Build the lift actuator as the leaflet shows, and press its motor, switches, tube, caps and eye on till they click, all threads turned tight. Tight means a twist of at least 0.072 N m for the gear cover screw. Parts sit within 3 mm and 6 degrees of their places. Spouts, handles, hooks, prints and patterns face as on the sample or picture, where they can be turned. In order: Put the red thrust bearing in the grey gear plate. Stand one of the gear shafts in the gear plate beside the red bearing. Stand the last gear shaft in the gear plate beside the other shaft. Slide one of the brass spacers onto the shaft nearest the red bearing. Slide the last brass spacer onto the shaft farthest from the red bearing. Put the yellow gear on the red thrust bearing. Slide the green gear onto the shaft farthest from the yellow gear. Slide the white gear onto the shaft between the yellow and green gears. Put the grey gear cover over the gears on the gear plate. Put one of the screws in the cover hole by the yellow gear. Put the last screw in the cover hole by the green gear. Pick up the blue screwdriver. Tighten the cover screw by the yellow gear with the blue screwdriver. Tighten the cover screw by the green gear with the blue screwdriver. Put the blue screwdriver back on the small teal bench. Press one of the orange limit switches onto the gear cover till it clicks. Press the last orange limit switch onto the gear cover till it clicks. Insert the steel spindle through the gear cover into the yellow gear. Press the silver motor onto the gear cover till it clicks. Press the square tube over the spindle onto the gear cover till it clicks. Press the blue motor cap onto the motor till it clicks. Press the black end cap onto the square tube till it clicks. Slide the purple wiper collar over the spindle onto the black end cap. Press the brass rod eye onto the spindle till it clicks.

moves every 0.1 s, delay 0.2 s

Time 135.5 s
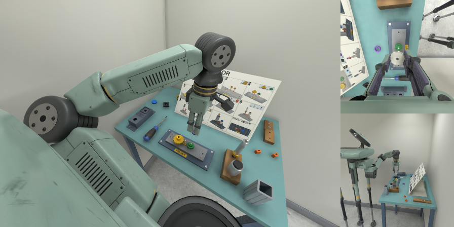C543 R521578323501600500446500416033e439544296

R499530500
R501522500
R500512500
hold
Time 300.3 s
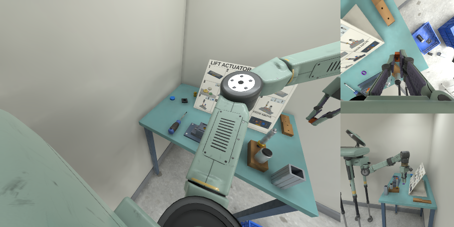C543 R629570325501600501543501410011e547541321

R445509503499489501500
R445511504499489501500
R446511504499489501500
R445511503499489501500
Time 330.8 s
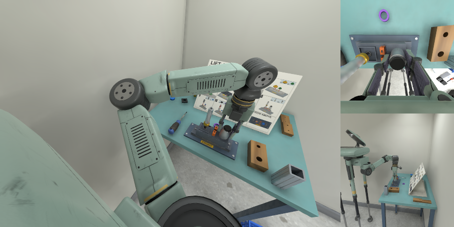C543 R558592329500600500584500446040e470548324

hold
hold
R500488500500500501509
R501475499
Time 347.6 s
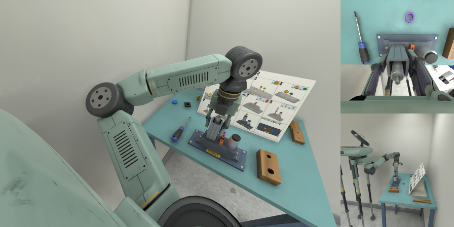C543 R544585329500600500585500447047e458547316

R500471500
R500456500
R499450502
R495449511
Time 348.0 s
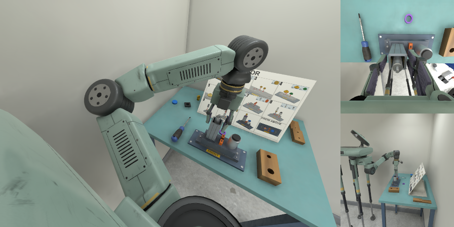C543 R544577329500600500585500447052e459544316

R490458523
R484481536
R480507544e495506500
R478525547e491508498
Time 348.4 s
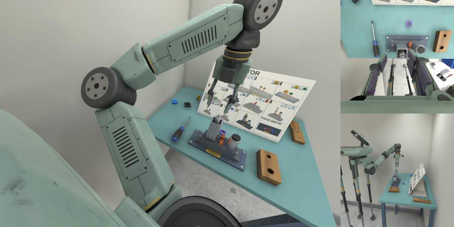C543 R542557335500600500585500447052e463536314

R478530546e491512500
R478533545
R479533545
R479534546e497508502
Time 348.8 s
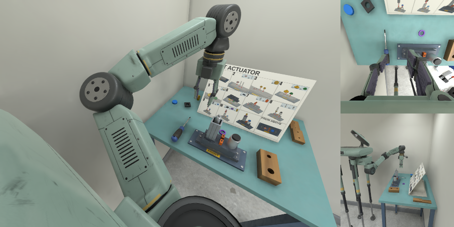C543 R533566354500600499585500447051e460539314

R479534545e499505502
R479532544
R479534545
R479534545
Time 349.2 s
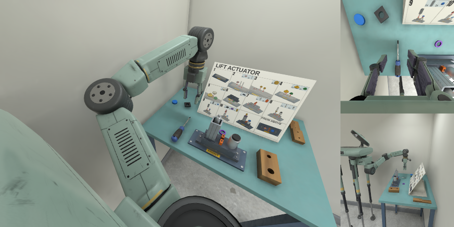C543 R524580372500600499585500447051e459544316

R479534545
R479533546
R480533544
R481530540
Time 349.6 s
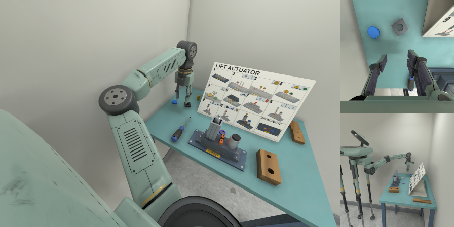C543 R516593391500600499585499447051e462551321

R484525534
R487521527
R491516520
R495509511
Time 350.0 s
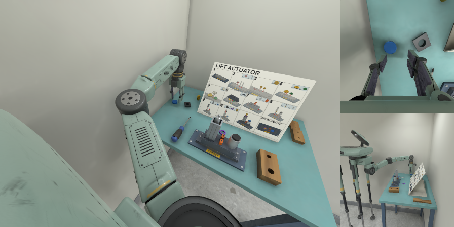C543 R509604406500600499585499447051e469558326

hold
hold
hold
R500501501
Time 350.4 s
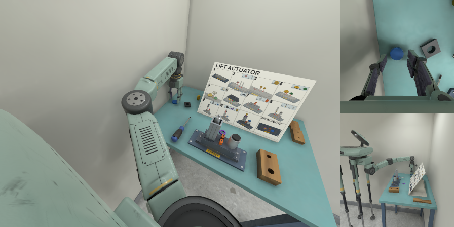C543 R507607410500600500585500447051e472560328

hold
hold
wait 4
R501506501500501500500
R501512503
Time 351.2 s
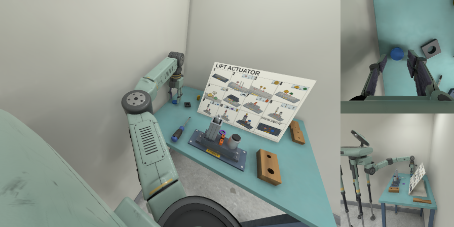C543 R507608410500600500585500447052e472560328

R501514502
R500512501
R500507500
R500503500
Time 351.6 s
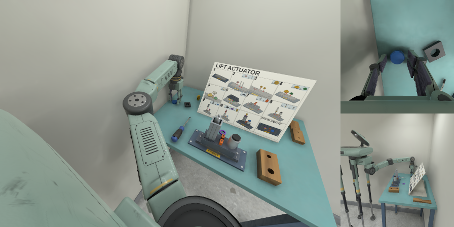C543 R507612411500600500584500446051e472562329

hold
hold
R500500500500500500460
R500500500500500500460
R500500501500500500460
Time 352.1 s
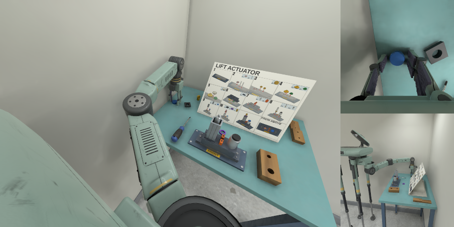C543 R507613411500600500584500446052e472563329

R500500501500500500460
R500500500500500500462
hold
hold
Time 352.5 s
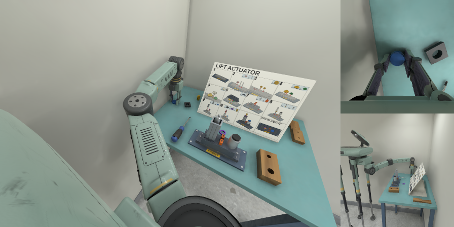C543 R507613411500600500584500446037e472563329

hold
hold
hold
R500488500
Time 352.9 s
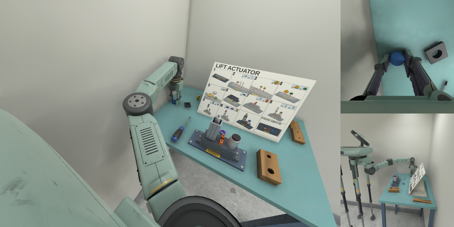C543 R507613411500600500584500446036e472563329

R501475498
R507464488
R514462477
R521467465
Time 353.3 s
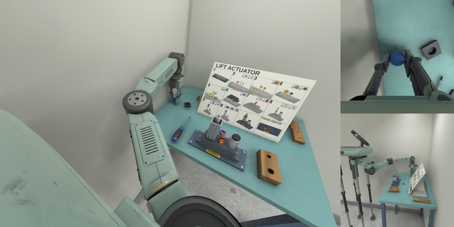C543 R508607410500600500584500446036e472560329

R526474457
R528479453
R528480452
R528481452
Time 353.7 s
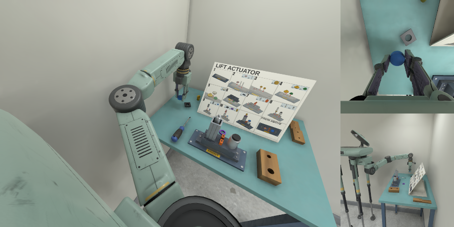C543 R517594395499600501584501446036e467553324

R529480452
R528480453
R529480452
R528481453
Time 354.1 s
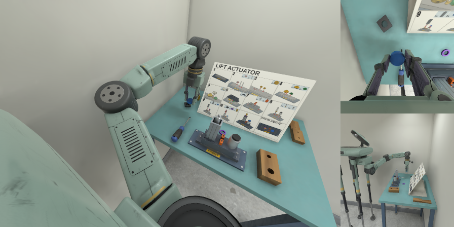C543 R528586376500600501584501446036e462547319

R529480453
R528480454
R529480452
R528480453e511486499
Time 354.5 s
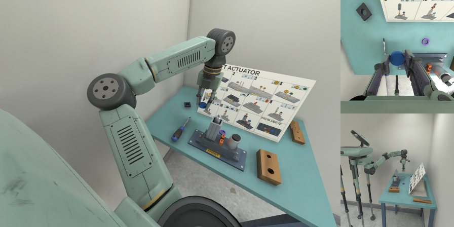C543 R540577356500600501584501446036e462541316

R529480453
R529480454
R529482453e520488504
R527494456e520500511
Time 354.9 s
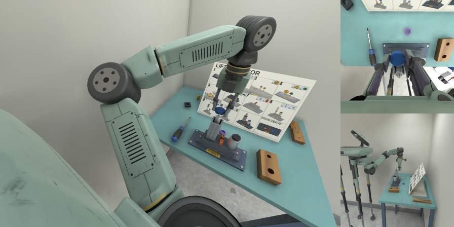C543 R551569336500600501584501446036e466534315

R524509460e517502510
R516525474499499500500e508506508
R507534488
R502533498
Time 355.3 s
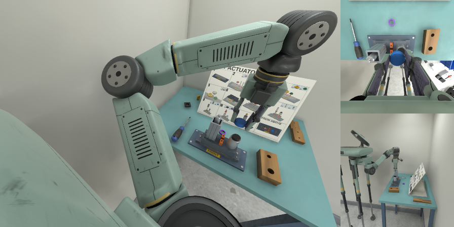C543 R562569319499600501584501446036e474531317

R500525501
R500513500
hold
hold
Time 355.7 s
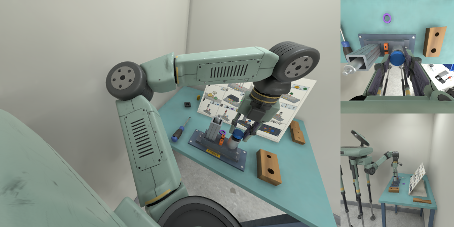C543 R562581318500600500585500447036e474535320

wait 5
R500501500
R500502499500501500500
R500504499
R500505500
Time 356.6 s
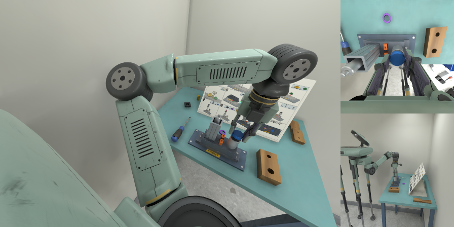C543 R562581318500600500585500447036e474536320

R500505500
R500505500
R500505500
hold
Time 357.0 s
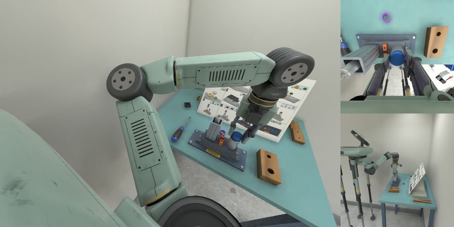C543 R563583317500600500584500446036e474536320

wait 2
R500502500
R500504500
R500505500
R500507500
R500508500500500500500
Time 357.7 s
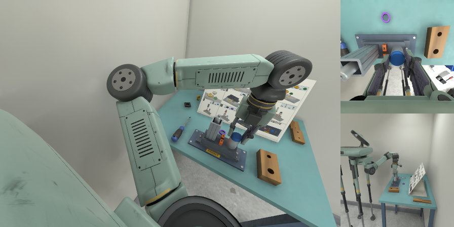C543 R563584317500600500584500446036e474537321

R500509500
R500510500
hold
hold
hold
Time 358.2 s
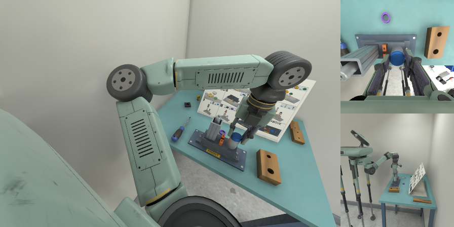C543 R563584318500600501584500447036e473537321

R500503500
R500498500
R500497500
hold
hold
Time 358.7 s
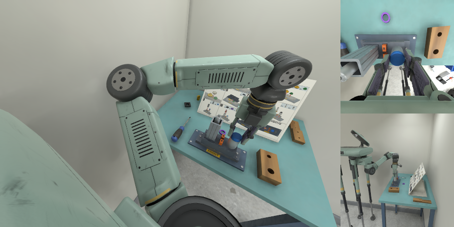C543 R563584317500600500585500447036e473537320

R500500500
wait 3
R500500500500500500510
R500500500500500500509
hold
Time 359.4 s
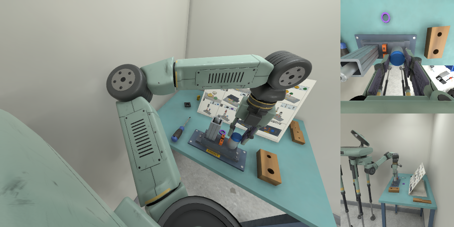C543 R563585317500600500584500447036e473537320

hold
hold
hold
R500487500500500500509
R500473500
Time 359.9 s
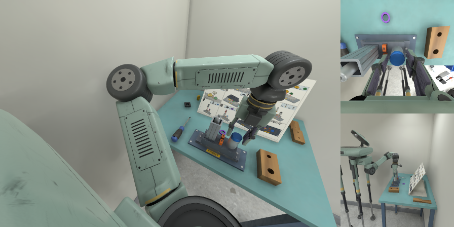C543 R563584317500600500585500447045e473537320

R499458502
R497455506500499500500
R491464521500496500500
R485481535500493500500
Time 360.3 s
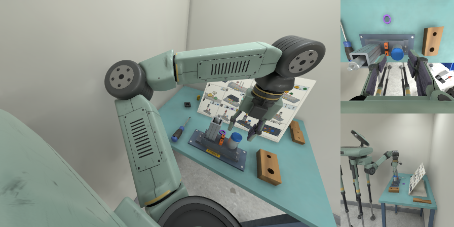C543 R563575318500600500585500447054e474533319

R481501546500491501500
R481517547500490501500
R481524547500490500500
R481525546500491500500
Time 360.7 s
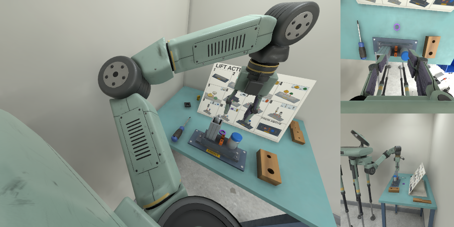C543 R557565330500600500589500454054e472532317

R480525547501491500500
R481525546501491500500
R481525547501491500500
R481524547501491500500
